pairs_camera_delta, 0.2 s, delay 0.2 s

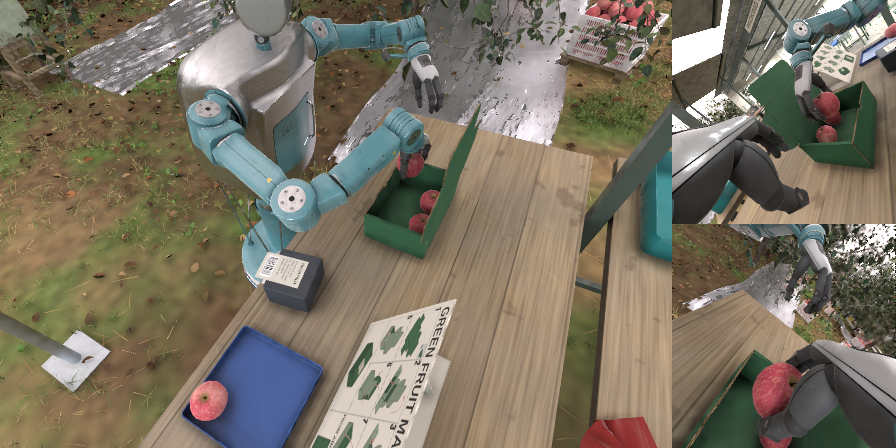R 208 -160 958, 7 61 79, 61 -65 45, 60, tips 15 5 124, 22 82 125, 4 79 125. L 268 -350 1038, 17 83 53, -30 -47 83, 59, tips 15 -10 124, 22 -84 125, 4 -84 125. Base. Camera 810, -6 -62 -78

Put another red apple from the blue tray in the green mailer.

R: position x=+4 y=+43 z=+56 rotation rx=-0.4 ry=-0.2 rz=-0.5 grip=-15 thumb thumb_x=+1 thumb_y=+13 thumb_z=+0 index index_x=-1 index_y=-9 index_z=-1 middle middle_x=+0 middle_y=-5 middle_z=-1 | L: position x=+0 y=+0 z=+0 grip=+1 thumb thumb_x=+0 thumb_y=+0 thumb_z=+0 index index_x=+0 index_y=+0 index_z=+0 middle middle_x=+0 middle_y=+0 middle_z=+0
